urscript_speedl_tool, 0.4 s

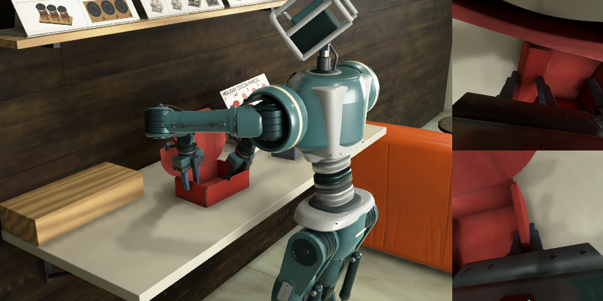R 7 808 1922, -37 87 32, 65 1 76, 10. L -132 767 1763, 7 99 10, 64 -12 76, 39. Base. Camera 830, 0 34 94, 100 1 0

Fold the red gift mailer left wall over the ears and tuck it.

speedl(in_tool([0.000, 0.000, 0.000, 0.00, 0.00, 0.00]), a=5) # right
rq_move(233) # right
speedl(in_tool([0.000, -0.019, 0.022, 0.25, 0.02, 0.00]), a=5) # left
rq_move(199) # left
set_base([0.000, 0.000, 0.000])
